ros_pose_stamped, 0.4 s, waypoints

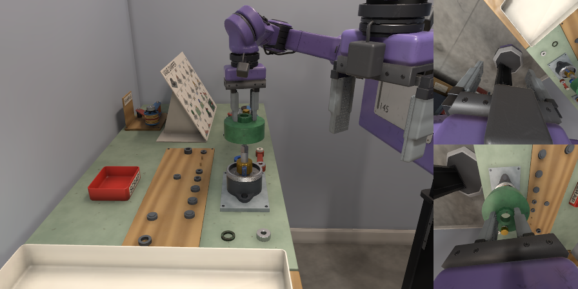R 443 -153 216, 0 0 -100, 100 -6 0, 37. L 375 282 332, 0 0 -100, 38 -92 0, 94. Base. Camera 616 648 500, -11 -91 -41, -99 14 -3
right_pose: {position: {x: 0.4432, y: -0.1533, z: 0.2162}, orientation: {x: -0.729, y: -0.684, z: 0.001, w: 0.000}}
right_gripper: {position: 0.0365}
left_pose: {position: {x: 0.3747, y: 0.2819, z: 0.3324}, orientation: {x: -0.981, y: -0.195, z: 0.000, w: 0.002}}
left_gripper: {position: 0.0940}
base: {forward: 0.0000, left: 0.0000, turn_left: 0.000}

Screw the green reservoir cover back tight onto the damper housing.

right_pose: {position: {x: 0.4421, y: -0.1542, z: 0.1776}, orientation: {x: -0.729, y: -0.684, z: 0.001, w: 0.000}}
right_gripper: {position: 0.0275}
left_pose: {position: {x: 0.3743, y: 0.2818, z: 0.3323}, orientation: {x: -0.981, y: -0.195, z: 0.000, w: 0.002}}
base: {forward: 0.0000, left: 0.0000, turn_left: 0.001}
